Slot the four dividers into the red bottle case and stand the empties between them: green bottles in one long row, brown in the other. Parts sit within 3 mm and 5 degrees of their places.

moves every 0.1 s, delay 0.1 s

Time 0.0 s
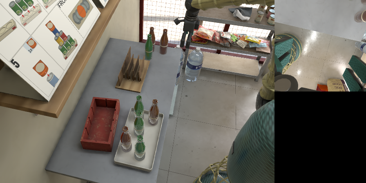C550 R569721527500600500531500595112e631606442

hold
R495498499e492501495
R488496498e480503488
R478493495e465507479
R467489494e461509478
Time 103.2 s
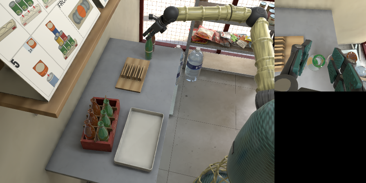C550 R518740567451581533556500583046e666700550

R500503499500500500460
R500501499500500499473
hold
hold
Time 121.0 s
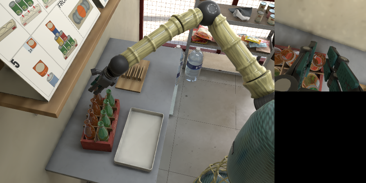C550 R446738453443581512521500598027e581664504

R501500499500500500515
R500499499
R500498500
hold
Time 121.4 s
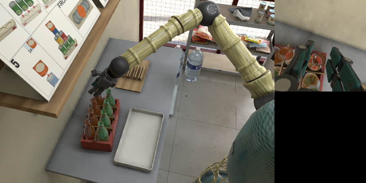C550 R446738453442581512521500598042e581664504

hold
hold
R500490499
R502479499500500500503
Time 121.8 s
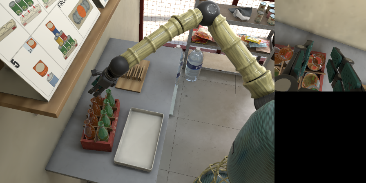C550 R446737453443581512521500598042e581663504

R511469498e512489502
R520465497500500500513e519487506
R533467497e527483509
R542473495500500500503e533483512
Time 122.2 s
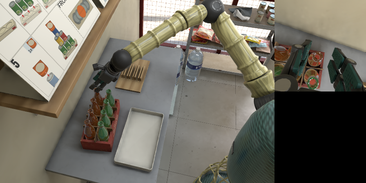C550 R452724452442581512521500598058e590657506

R546475493e535484512
R546476493e535486512
R543479495e533489511
R538482495e529491509
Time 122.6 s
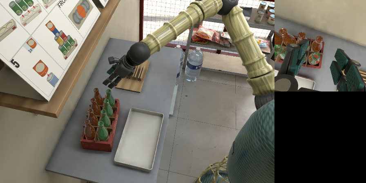C550 R472713449442580512521500598059e605651511

R528487496
R517492498
R507497499
hold
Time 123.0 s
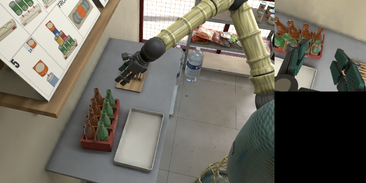C550 R483708448442580512521500598059e612648513

hold
hold
hold
hold
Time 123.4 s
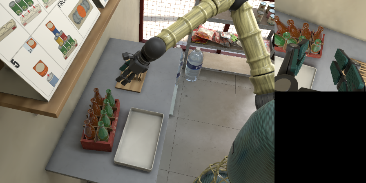C550 R483708448442581512521500598059e612648513

hold
hold
hold
hold
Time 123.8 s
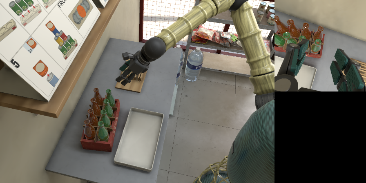C550 R483708448442581512521500598059e612648513

hold
hold
hold
hold
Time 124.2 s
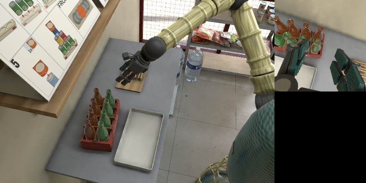C550 R483708448442581512521500598059e612648513

done
